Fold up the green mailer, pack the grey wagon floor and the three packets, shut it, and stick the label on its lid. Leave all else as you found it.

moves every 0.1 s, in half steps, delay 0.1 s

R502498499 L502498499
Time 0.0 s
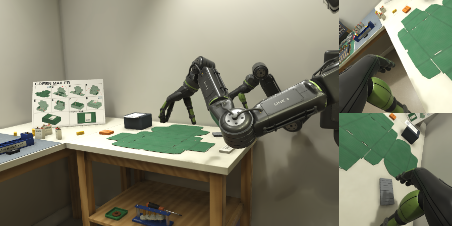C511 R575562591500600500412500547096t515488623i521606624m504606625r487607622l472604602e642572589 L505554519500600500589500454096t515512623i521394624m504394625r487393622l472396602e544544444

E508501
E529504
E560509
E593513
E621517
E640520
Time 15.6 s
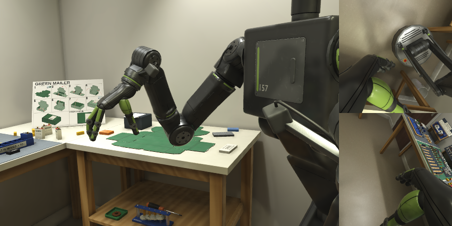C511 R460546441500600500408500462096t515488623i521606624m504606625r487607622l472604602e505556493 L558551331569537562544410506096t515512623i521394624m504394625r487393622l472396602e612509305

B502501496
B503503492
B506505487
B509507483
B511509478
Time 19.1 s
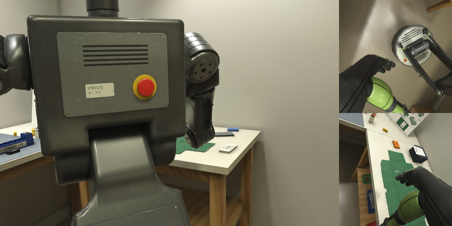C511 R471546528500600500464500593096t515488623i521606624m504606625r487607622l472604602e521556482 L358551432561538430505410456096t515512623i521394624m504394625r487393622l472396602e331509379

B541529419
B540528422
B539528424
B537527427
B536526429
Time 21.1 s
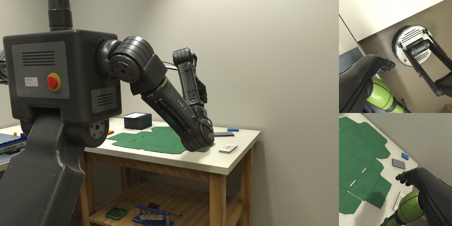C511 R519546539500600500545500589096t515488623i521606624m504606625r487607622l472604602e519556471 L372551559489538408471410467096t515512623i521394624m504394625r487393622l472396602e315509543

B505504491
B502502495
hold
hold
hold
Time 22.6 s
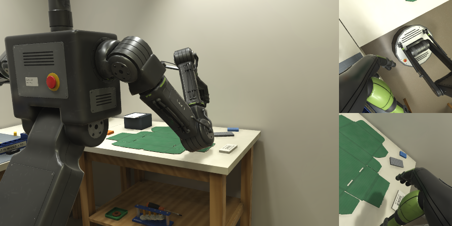C511 R520546539500600500546500589096t515488623i521606624m504606625r487607622l472604602e518556471 L373551561488538408470410467096t515512623i523394624m506394625r490460568l479462565e316509546

Lr500500498l501500497
Rt505503501i500503499 Lr500500499l501500498
Rt534524502i501513494m500508499r500503499
Rt557554489i503522488m500522494r499512496l498504497
Rt551579468i505531477m500535486r497524488l494507495
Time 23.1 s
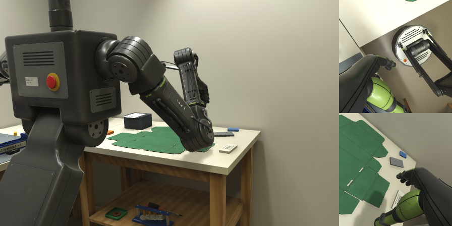C511 R520546539500600500546500589096t538501625i522614621m504612625r487609621l472605602e518556471 L373551561488538408470410467096t515512623i523394624m506394625r490460566l479461560e316509546

Rt513586454i504523481m500531484r496527484l491513489
Rt485564462m501520487l491515486
Rt479535477i501506493m501511490r498510492l494511489
Rt487512493i501501499m500505495r499504496l497505494
Rt495498505i502498501m500477515r500492506l498502498
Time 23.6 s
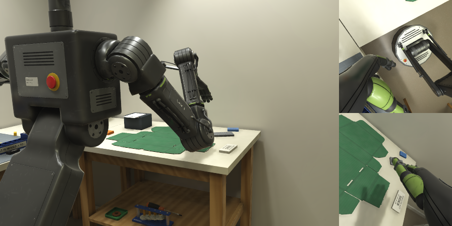C511 R520546539500600500546500589027t559603574i526638604m505651604r483640603l462618591e518556471 L373551561488538408470410467096t515512623i523394624m506394625r490460566l479461560e316509546

Rt494488514i503488510m500420517r503446519l502479512
Rt486482517i503483512m501394478r506405493l510437507
Rt477481513i502484510m501423441r506415452l516422475
Rt482487507i501489506r503458439l512448452
Rt489495502r501493463l507484459
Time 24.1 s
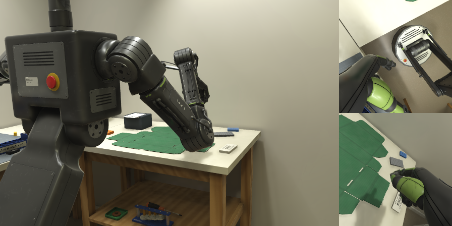C511 R520546539500600500546500589000t535581594i529613621m505540570r490537571l476537573e518556471 L373551561488538408470410467096t515512623i523394624m506394625r490460566l479461560e316509546

Rt497497500i500499500m500500494l502500482
Rt500498500i500501499m500501498r500500497l501501495
R499498498500498500500l501501498
R496498505499492498500t500499500i500503498
R489498513500482496500i500503498e511490503
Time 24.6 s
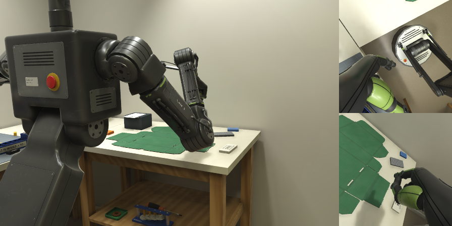C511 R519546540500600500544500590000t533578594i529608623m505541564r490538559l478538555e518556472 L373551561488538408470410467096t515512623i523394624m506394625r490460566l479461560e316509546

R481498524498470492500e520482503
R471500531497458490500e524474508
R463504537494448489500e530468509
R456510537493440490500e534462509
R453516536493436490500e539456506
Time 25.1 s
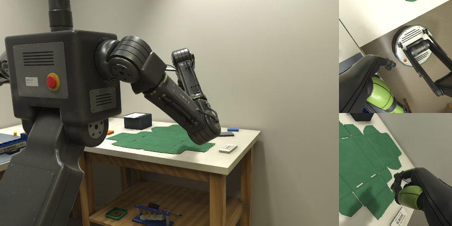C511 R511547549510599497504502600000t533578594i528607624m505541564r490538559l478538555e526548474 L373551561488538408470410467096t515512623i523394624m506394625r490460566l479461560e316509546

R452524530492434493500e543450504
R459530521490434498500e543444500
R468534512490438503500e543440496
R480536506493446508500e543438491
R496538502493456513500e543436487
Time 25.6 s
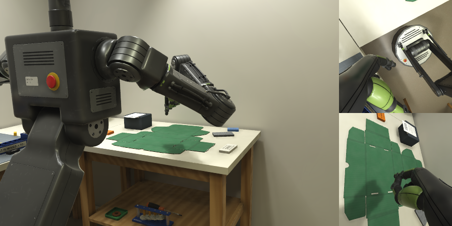C511 R501556555514599496448511585000t533578594i528607624m505541564r490538559l478538555e537533474 L373551561488538408470410467096t515512623i523394624m506394625r490460566l479461560e316509546

R513532500495466516500e539436484
R529526499499478519500e535438477
R546520501504490520500e531440473
R561514504508500519500e526444473
R571510506510506515500e522450473
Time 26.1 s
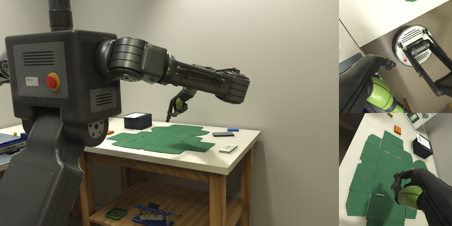C511 R509563556499600497433501574000t533578594i528607624m505541564r490538559l478538555e546516468 L374551561488538408470410467096t515512623i523394624m506394625r490460566l479461560e316509546

R574504504513512511500e518456475
R577498505514516509500e515464472
R572498503512516505500e510472477
R564496500511516503500e508478485
R552496500510514502500e506484486
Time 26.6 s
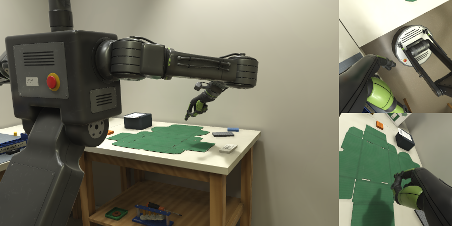C511 R529564558492599509444488582000t533578594i528607624m505541564r490538559l478538555e550506461 L374551561488538408470410467096t515512623i523394624m506394625r490460566l479461560e316509546

R534496500506508499500e503492492
R512496498502504499500e501496497
R504498498e500498500
Re499502503
hold
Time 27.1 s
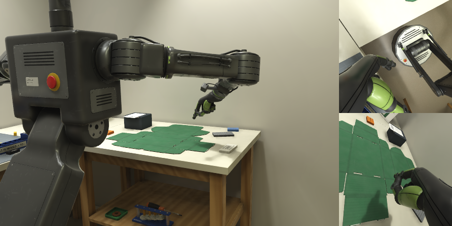C511 R534564558493599511448486584000t533578594i528607624m505541564r490538559l478538555e550505460 L374551561487538408470410467096t515512623i523394624m506394625r490460566l479461560e316509546

hold
R499504498 L537506501512508498500t500498501i500504501m500501500
R499508498 L575512506524516494500t500489503i500508503m500506501r500500498l500499498
R502512499 L590512507529518494500t500497501i500504501m500502500r499500500l500499499
R503512501 L586510504530518493500t500488502i500506501m500507500r500500499l500499498
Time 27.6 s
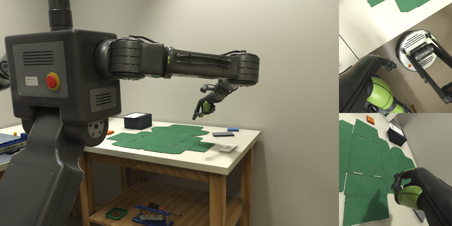C511 R534566558493599511448487584000t533578594i528607624m505541564r490538559l478538555e550506460 L386554563480551416464417458092t515506625i523401626m506398626r490460565l479461559e323515552

R500508500 L581512503529518491500t500502499i501498499m500499499r500500501l500500501
R499508498 L579512504528518492500m501500500
R500508500 L576512503529518494500
R501510502 L576512503530518493500i500499500
R500510500 L576512503529518491500
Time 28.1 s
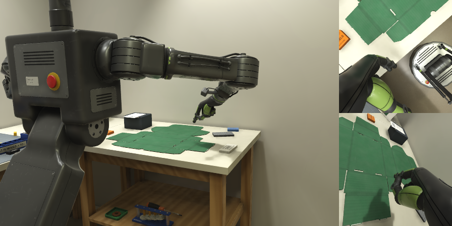C511 R534569559493599511448487584000t533578594i528607624m505541564r490538559l478538555e550508461 L408559565471573438451433445094t515507624i524399625m507398625r490460566l479461560e338523560

R500510500 L576514503528518492500
R500508500 L573514502528518492500
R500510500 L572512503530518493500
R500510500 L572512503530516493500
R500510500 L572514503529518491500
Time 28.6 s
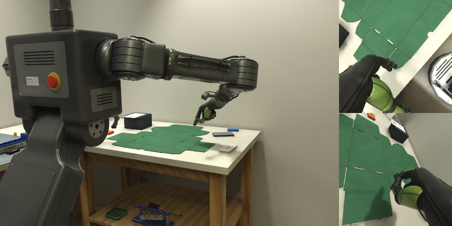C511 R535572559493599511448486584000t533578594i528607624m505541564r490538559l478538555e549510462 L429564568468588465437452439094t515508624i524399625m507398626r490460566l479461560e355528565

R500508500 L572514503528518492500
R498508501 L572514503528518492500
R498510501 L569514502529518491500
R500510500 L572514503529518491500
R500510500 L572514503529518494500
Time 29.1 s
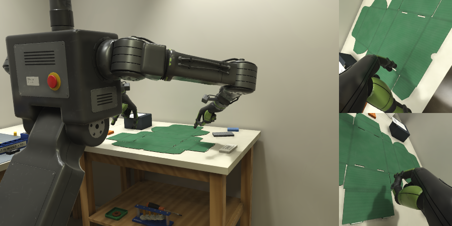C511 R535575560493599511448486584000t533578594i528607624m505541564r490538559l478538555e549511463 L449568570470595495424473441094t515508624i524399625m507398626r490460566l479461560e371532567

R498510501 L573516502530518493500
R498510501e498500505 L573516502529518491500
R498508501 L573516505528518492500e550504496
R498508501 L574518504528518492500e551502494
R498510501 L577518505529518491500
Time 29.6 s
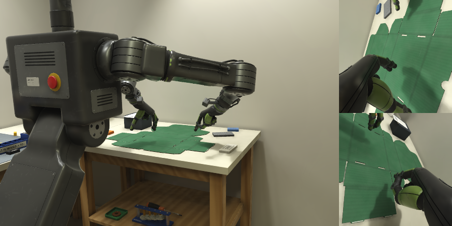C511 R535579560493599512448486584000t533578594i528607624m505541564r490538559l478538555e548512464 L470573573478594526413493451094t515508624i524399625m507398626r490460566l479461560e386533565

R498510501 L580520506529518491500
R498508501 L573518505528518492500
L544510502518512495500
L512504501505504497500
hold
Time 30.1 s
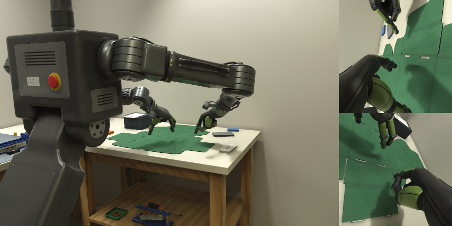C511 R536581561493599512448486584000t533578594i528607624m505541564r490538559l478538555e548513465 L486577575486588545408505462094t515508624i524399625m507398626r490460566l479461560e396535562

L496498500
hold
hold
L497496499
R496496497
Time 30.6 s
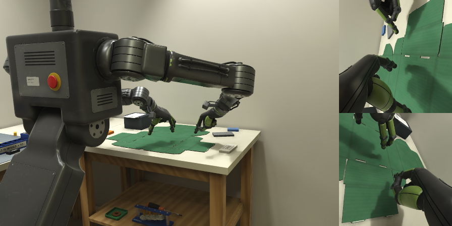C511 R536581561493599512448486584000t533578594i528607624m505541564r490538559l478538555e548513465 L486577575486588545408505462094t515508624i524399625m507398626r490460566l479461560e396535562

L495496498
hold
L497498499
hold
R497506499 L500508500
R499524498501498502500 L503526505
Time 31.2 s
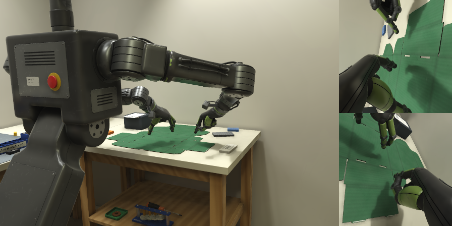C511 R535581560493599512448486584000t533578594i528607624m505541564r490538559l478538555e548513465 L486577575486588545408505462094t515508624i524399625m507398626r490460566l479461560e396535562

R499538498 L505538506500498500500
R499540498 L505540506
R499532498 L504532503
R497522499 L500522500500500500500
R495514498 L497512499
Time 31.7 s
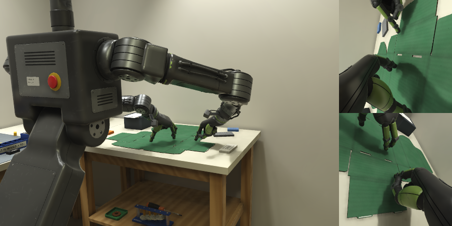C511 R536591560492599512447486584000t533578594i528607624m505541564r490538559l478538555e546520466 L487587576486588544408505461094t515508624i524399625m507398626r490460566l479461560e397539559

R497510499 L497512499e504498500
R495508491i501503498 L494508492
R485506476i501503498 L484506479
R478506462i501502498 L477504465
R472504451i502502497e514486463 L471504454
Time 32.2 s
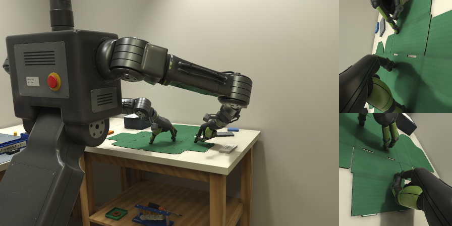C511 R534593558491599513448485584000t533578594i528609623m505541564r490538559l478538555e547520462 L486589573485588545408505461094t512507624i523398625m507398626r490460566l479461560e396540559

R468504444 L469502446t505500501
R467502441i502500497 L467502441
R465500437i501499498 L466502439t506501501
R465500437i501502498 L463502438i501502501e491514491
R466498439i501503498 L462502436t506502500e493514490
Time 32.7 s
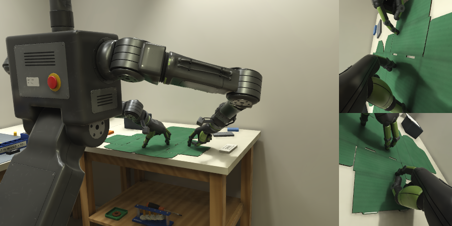C511 R527593544492599512448485584000t533578594i529612619m505541564r490538559l478538555e550517451 L479589560486588545408505461094t513507625i523398625m507398626r490460566l479461560e392544557

R466498439i500498501 L462504436t506502500e494518485
R468498444i500496502 L467504441t503499501m499501500e496520484
R470498448i499496503 L468504444t502493502i500503501m499504500r500500498l500500498e498518483
R473498453i499497503 L471504450t502491502i500504501m500505500r500500497l501500497
R477498460 L475502457m500503500r500500497
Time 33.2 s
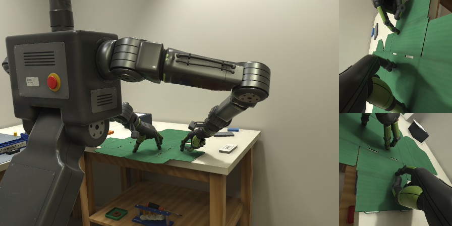C511 R518593527492599512447485584000t533578594i529611620m505541564r490538559l478538555e551511437 L470589543486588545408505461089t511504625i523399626m506401625r490460565l479461559e390549554

R483500473i501499501 L481502469t504497501r500500497l501499497
R491500487i501497502 L490504485t505500500m500499500r500500497
Lt505503500i500501500r500500497l500500498
L495504498t505504500m500498500r500499498l500500499
Lt505504500i501500500m500498500r500499500
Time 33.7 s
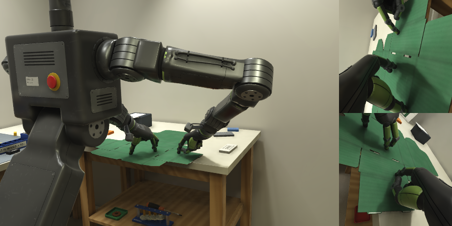C511 R515592522491599513448485584000t533578594i528611621m505541564r490538559l478538555e550511434 L468589538486588545408505461085t510501626i523400626m506402626r490460560l479460555e390550552

R497502499497498499500 L494504497500496500500t504504499i501500500r500499502l500500501
R498502501497494499500i502497501 L493502490500494500500i501500500m500499500l500500502
R498502501499490498500 L493502486501492502500r500500502
R498502501499490498500 L494502485498492501500
R498502501499492498500 L495502487498492501500t504501500r500500501l500501501
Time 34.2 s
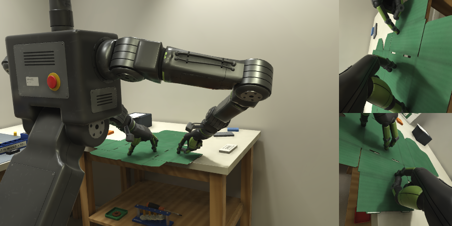C511 R515592523491599512445485582000t533578594i529611621m505541564r490538559l478538555e550511435 L467589537484588545410505458090t511504625i523399626m506400626r490459562l478460556e392552551

Ri501498500
Lt504501500i501501500r500500501
L496502497500500500500m500499500l501500501
R497500499i501497501 Lr500500501
hold
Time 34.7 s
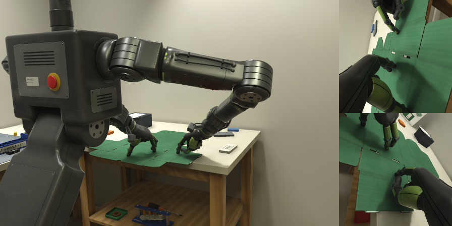C511 R515593523490599512442485580000t533578594i529611621m505541564r490538559l478538555e550512435 L467589536482588544411505455092t512506624i522398625m506400626r490459564l479461558e393553549

Lr500500501
L497496499l500500501
L498488501
L499484507500504500500t502501500
L505488518500508500500t500502500r500501501l500500501
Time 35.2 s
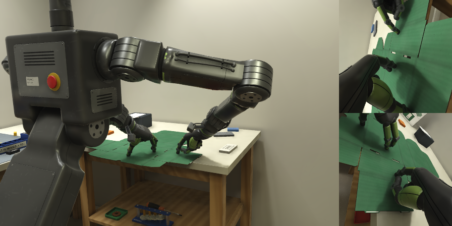C511 R515592523490599512442485580000t533578594i529610621m505541564r490538559l478538555e550512435 L467587536482588544411504455092t515506624i523399625m506399626r490459565l479461559e393552550

L506496524500512500500
Ri500496502 L504500525500514500500e485482524
L503504519499510498500e489486517
L500508509
L498510501
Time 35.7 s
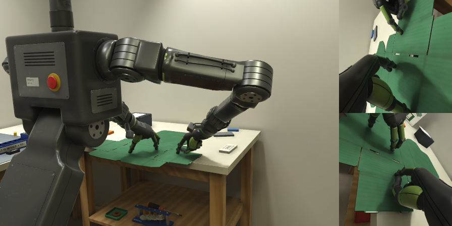C511 R515592523490599512442485580000t533578594i529610621m505541564r490538559l478538555e550512435 L469587541486588545407504463094t515508624i523399625m506399626r490460566l479461560e390549554

L499512498
R500502500499498498500 L498510496500498500500
R499502503499494498500 L495510494501496502500i501499500
R500502504497492499500 L494508492501494502500t504498501i502499500
R500502504497492499500i501497501 L493508490498492501500
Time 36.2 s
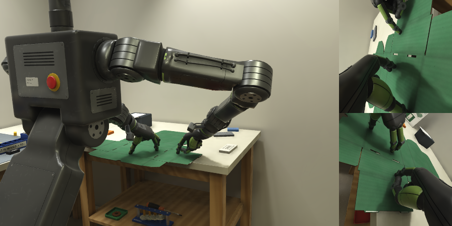C511 R515592523490599512441485579000t533578594i529610622m505541564r490538559l478538555e550512436 L469589541486588545407505462094t511508624i522399625m506399626r490460566l479461560e390550553

R499502503499494498500 L494508492498494501500t507500501i503500501
Lt509500501
Ri500498500 L495506494t510501500i504502500
Lt511501500i504500500
Lt512501500
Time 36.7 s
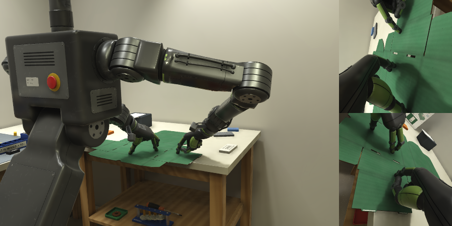C511 R516592523490599512438485577000t533578594i529609621m505541564r490538559l478538555e550513436 L468589540484588545409505459093t510507624i523398626m506399626r490460566l479461560e391551552

Lt512501500
R505492502 Lt513501500i503499499
R516476505500498500500 Li503500499
R536468522507498505500 Lt513501501i503499499
R563472542516498514500i500502500e498516513 Lt513500501i502499498
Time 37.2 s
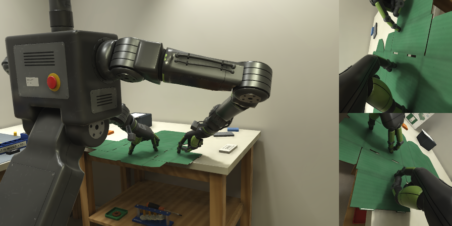C511 R517590524490599511438485577000t533578594i529607622m505541564r490538559l478538555e550512436 L468589540484588545409505459094t512508623i524398626m506399626r490460566l479461560e391551552

R575484560524494519500e494536537 Lt512499501i502497498
R575496574526490523500 Li502499498
R559508569522488520500 L495510496502500499500t511499500
R543514556516488514500e474564575 L495508494504500495500i502501500
R532518544512488510500e468558578 L495508494508498494500
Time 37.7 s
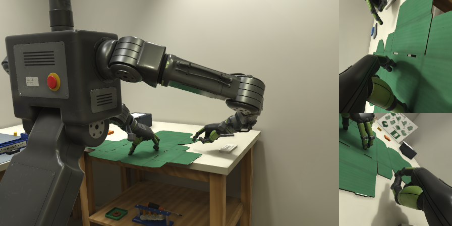C511 R536588542470591529437458566000t533578594i529609622m505541564r490538559l478538555e546526452 L468589540485587546409506459096t515509624i524397623m506399626r490460566l479461560e391551552

R528520540511488508500e462548590 L495510494512498493500i501502501
R518512525506492503500e470528568 L494510492518500491500t511498501
R504506507e487514527 L494510492522500486500t511497501i501504502
L493510490526500484500i501503502
R499498498500500500500 L494510492527498486500t511496501
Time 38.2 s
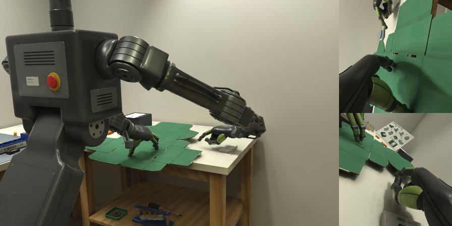C511 R540592549463587532435451558000t533578594i529609622m505541564r490538559l478538555e540533465 L468588539491581558410518461096t515509624i524398624m506399626r490460566l479461560e391552551

L495512494523498488500e489528474
R496498502 L495510496520500487500t511496501i501503501e481534467
R475506513500496500500 L495510498513500491500e483522477
R448518525502492504500 Li502503501
R435520534504490503500
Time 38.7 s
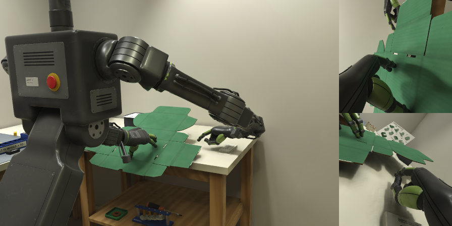C511 R537593551461587532434450556000t533578594i529609622m505541564r490538559l478538555e538535468 L468588538499568573412534467096t515509624i523398625m506399626r490460566l479461560e389557545

R435516534503492501500 Lt512495502i502504501
R439508534501492502500 L498510501
R444504532501492502500 Le492512489
R447500532500494500500 Lt512494502i502504501
R446498531500496500500e491500521 L496510502
